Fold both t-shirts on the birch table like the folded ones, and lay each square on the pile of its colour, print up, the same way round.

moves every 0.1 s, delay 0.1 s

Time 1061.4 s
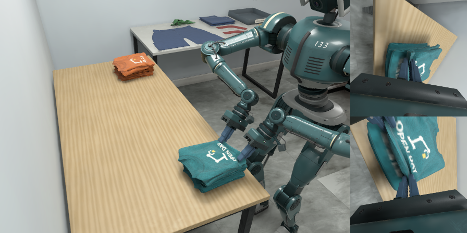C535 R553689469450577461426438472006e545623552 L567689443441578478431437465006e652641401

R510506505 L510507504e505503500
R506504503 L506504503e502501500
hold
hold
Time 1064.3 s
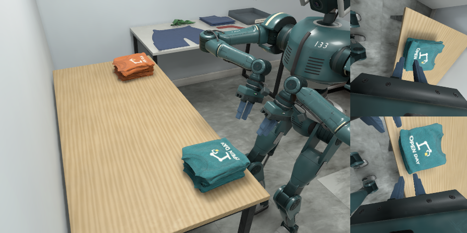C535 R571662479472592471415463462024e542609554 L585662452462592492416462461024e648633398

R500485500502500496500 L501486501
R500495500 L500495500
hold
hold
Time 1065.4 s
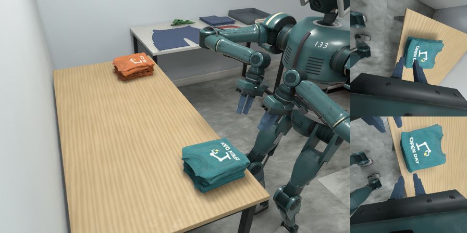C535 R571658479476593473414466462024e542607555 L585658452465593493415465460024e646631398

hold
hold
hold
hold
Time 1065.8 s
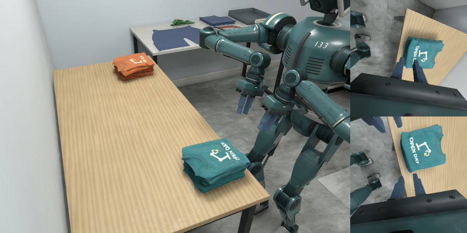C535 R571658479476593473414466462024e542607555 L585658452465593493415465460024e646631398

hold
hold
hold
hold
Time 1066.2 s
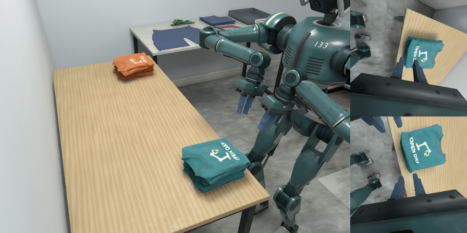C535 R571658479476593473414466462024e542607555 L585658452465593493415465460024e646631398

done
